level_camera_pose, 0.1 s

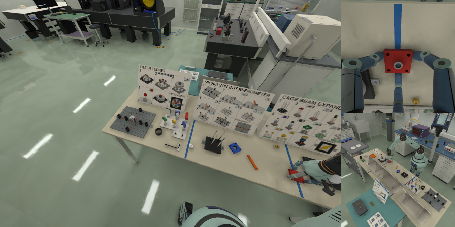R 693 696 128, 1 100 0, -67 0 74, 61, tips 0 -41 147, 36 21 147, -28 17 146. Base. Camera 699, 0 78 63, 100 0 0
R673674282501600500433500574061t500500500i500500500m500500500 B500500500

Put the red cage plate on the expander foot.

R673674282501600500433500574057t500501500m504497500
